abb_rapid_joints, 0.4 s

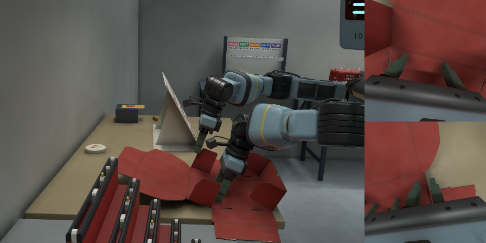R joints 126 19 -91 65 81 -81 49, 693 -135 92, 28 -1 -96, -4 -100 0, 24. L joints 129 12 -109 79 79 -66 71, 635 37 17, 35 0 -94, -1 -100 0, 80. Torso joints 312. Base. Camera 744 1088 484, 0 -97 -24, -100 -1 4
T_ROB_R: MoveAbsJ [126.3,19.2,-90.9,65.3,80.7,-80.7,48.9], vmax, fine, tool0;
T_ROB_R: g_MoveTo 23.7;
T_ROB_L: MoveAbsJ [129.4,12.0,-109.0,79.0,79.5,-66.0,71.3], vmax, fine, tool0;
T_ROB_L: g_MoveTo 79.9;
Set_torso [312.1];
Set_base [0.0,0.0,0.0];

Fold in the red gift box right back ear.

T_ROB_R: MoveAbsJ [126.0,18.5,-90.9,63.8,80.7,-80.4,48.2], vmax, fine, tool0;
T_ROB_L: MoveAbsJ [128.1,11.9,-109.5,78.1,79.3,-64.9,70.4], vmax, fine, tool0;
T_ROB_L: g_MoveTo 80.2;
